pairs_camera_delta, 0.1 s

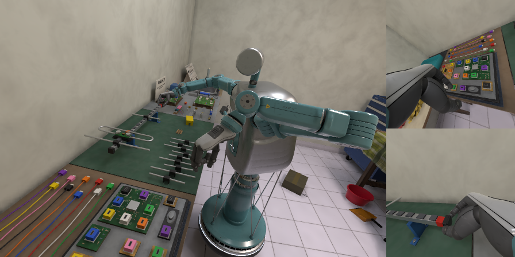R -234 -175 1464, -26 87 -43, -96 -21 15, 9, tips 13 30 123, 15 63 125, 7 45 62. L 30 113 602, -14 89 43, 83 -14 54, 21, tips 15 -22 124, 15 -72 125, 7 -43 74. Base. Camera 1376, 14 -89 -44

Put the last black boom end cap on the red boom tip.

R: position x=-1 y=+7 z=-7 rotation rx=-0.1 ry=-0.7 rz=-0.6 grip=-9 thumb thumb_x=+6 thumb_y=+34 thumb_z=-15 index index_x=+7 index_y=-33 index_z=-16 middle middle_x=+0 middle_y=+0 middle_z=+0 | L: position x=-1 y=+2 z=-1 rotation rx=+0.1 ry=+0.0 rz=-0.1 grip=-1 thumb thumb_x=+0 thumb_y=+0 thumb_z=+0 index index_x=+0 index_y=+0 index_z=+0 middle middle_x=+0 middle_y=+0 middle_z=-1 | base forward=+0 left=+0 turn_left=+0.0
